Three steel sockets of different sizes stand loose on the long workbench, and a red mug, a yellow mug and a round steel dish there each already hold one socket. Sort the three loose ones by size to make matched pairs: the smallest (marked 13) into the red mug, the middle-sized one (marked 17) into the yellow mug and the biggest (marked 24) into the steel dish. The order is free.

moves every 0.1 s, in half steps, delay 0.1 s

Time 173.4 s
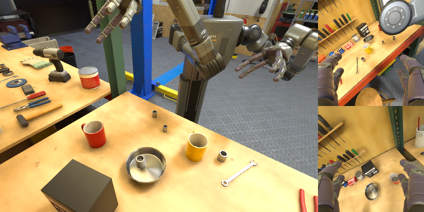C537 R459527380458552425438543565151t522413676i522587676m478587676r478413676e558572422 L607575413428551453470539587151t522588676i522412676m478412676r478588676e715608500

hold
L500498500
Re501500502 L500494500e500494500
R500502500e505498503 L500488500e500486500
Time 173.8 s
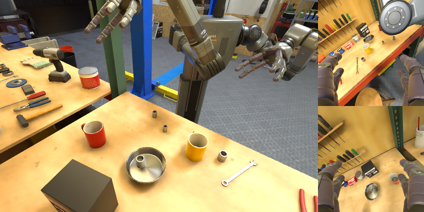C537 R459527380458552425438543565151t522413676i522587676m478587676r478413676e558572422 L607574413428551453470539587151t522588676i522412676m478412676r478588676e715608499

Re507496505 L500480500e500480500
Re508494506 L501474502e500474500
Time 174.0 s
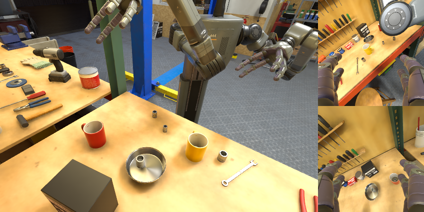C537 R459527380458552425438543565151t522413676i522587676m478587676r478413676e559571422 L607573413428551453470539587151t522588676i522412676m478412676r478588676e715607499

Re509492508 L498470501e500470503
Re511490509 L498468501e500466503
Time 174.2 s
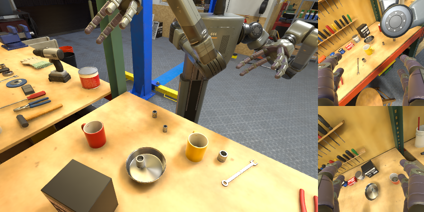C537 R459527380458552425438544565151t522413676i522587676m478587676r478413676e560570423 L607569413428551453470539587151t522588676i522412676m478412676r478588676e715602499

Re512490511 L500464500e501462502
Re513488512 L500460500e500460500
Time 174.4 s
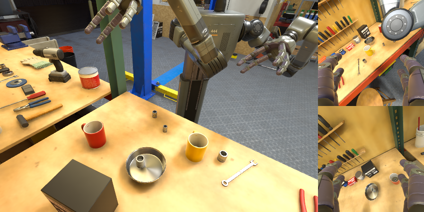C537 R459527380458552425438544565151t522413676i522587676m478587676r478413676e561569424 L607566413428551453470539587151t522588676i522412676m478412676r478588676e715598500

Re515488514 L500458500e500458500
Re515486514 L500458500e500458500
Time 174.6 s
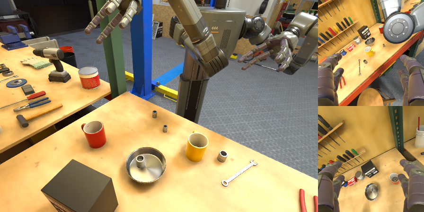C537 R459527380458552425438544565151t522413676i522587676m478587676r478413676e562568425 L607562413428551453470539587151t522588676i522412676m478412676r478588676e715596499

Re515486514 L500460500e500460500
Re512486514 L500460500e500460500
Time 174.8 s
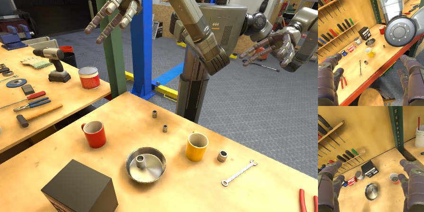C537 R459527380458552425438544565151t522413676i522587676m478587676r478413676e564567427 L607558413428551453470539587151t522588676i522412676m478412676r478588676e715591499

Re512488514 L501462502e500462503
Re512488514 L501466502e500466503
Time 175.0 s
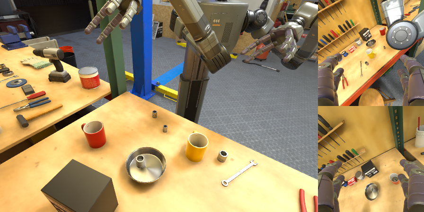C537 R459528380458552425438544565151t522413676i522587676m478587676r478413676e565565428 L607553413428551453470539587151t522588676i522412676m478412676r478588676e715587499

R500498500e509488511 L498470501e500470500
Re508490509 L498476501e500476500
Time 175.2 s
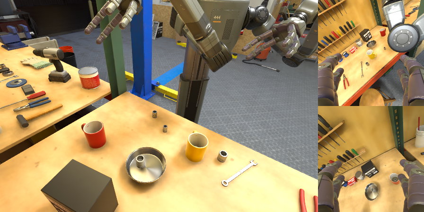C537 R459528380458552425438543565151t522413676i522587676m478587676r478413676e567564430 L607549413428551453470539587151t522588676i522412676m478412676r478588676e715581500

Re506492508 L500480500e500482500
R500500500 L500486500e500488500
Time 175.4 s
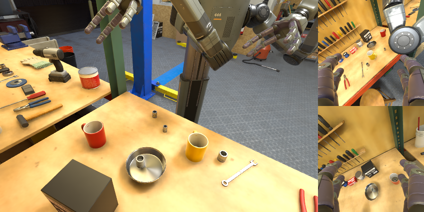C537 R459527380458552425438544565151t522413676i522587676m478587676r478413676e567563431 L607547413428551453470539587151t522588676i522412676m478412676r478588676e715580500

hold
hold
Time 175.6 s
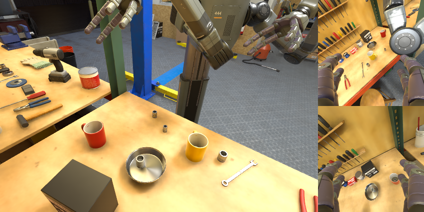C537 R459527380458552425438543565151t522413676i522587676m478587676r478413676e568562431 L607545413428551453470539587151t522588676i522412676m478412676r478588676e715579500

hold
Re489508499
Re479524500
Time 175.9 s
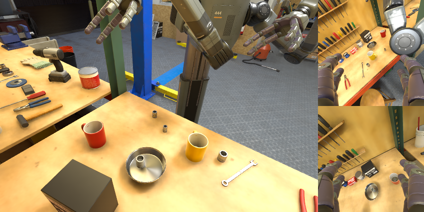C537 R459527380458552425438544565151t522413676i522587676m478587676r478413676e567563431 L607545413428551453470539587151t522588676i522412676m478412676r478588676e715578500

Re469532500
R500502500t500503500i500497500m500497500r500503500e469536503
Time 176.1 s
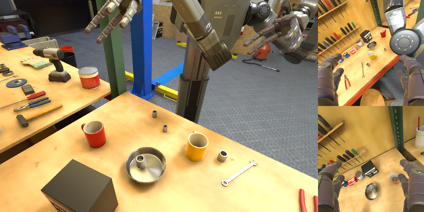C537 R459527380458552426438543565151t522413676i522587676m478587676r478413676e566565431 L607545413428551453470539587151t522588676i522412676m478412676r478588676e715578500

R510516502503496500500t500512500i500489500m500489500r500511500e478544511
R525534505504492502500i500488500m500488500r500512500e485558526
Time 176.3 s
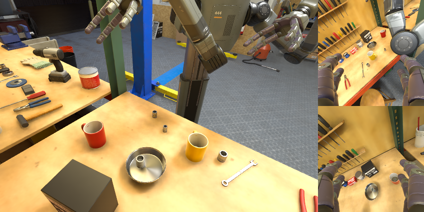C537 R459528380458552426438543565151t522415676i522585676m478585676r478415676e561571433 L607545413428551453470539587151t522588676i522412676m478412676r478588676e715578500

R543556508508488503500t500509500i500489500m500489500r500511500e486580546
R556572507512484505500t500506500i500489500m500489500r500511500e488592563
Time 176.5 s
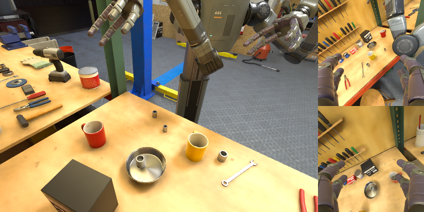C537 R463533380460553425435541564132t522424676i522575676m478575676r478424676e560580437 L607545413428551453470539587151t522588676i522412676m478412676r478588676e715578500

R563582506515480505500t500505500i500489500m500489500r500511500e493586572
R563584506518476506500t500505500i500489500m500489500r500511500e502572570
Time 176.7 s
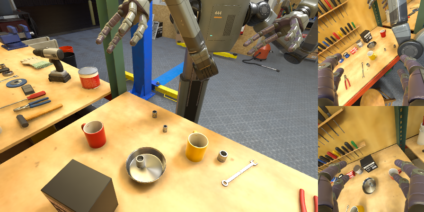C537 R470541381463556426430536562122t522428676i522569676m478569676r478431676e559590446 L607545413428551453470539587151t522588676i522412676m478412676r478588676e715578500

R562584505519474507500t500507500i500489500m500489500r500511500e481574577
R562586505521472506500t500508500i500489500m500489500r500511500e462578582
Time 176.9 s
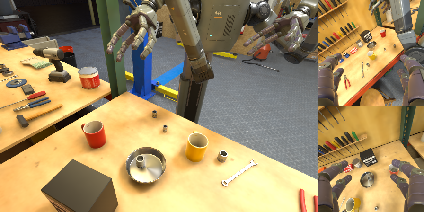C537 R477551382468560427424530558112t522431676i522562676m478562676r478438676e558598454 L607545413428551453470539587151t522588676i522412676m478412676r478588676e715578500

R562588505521472506500t500509500i500489500m500489500r500511500e453572587
R562590505522472507500t500509500i500489500m500489500r500511500e449564591
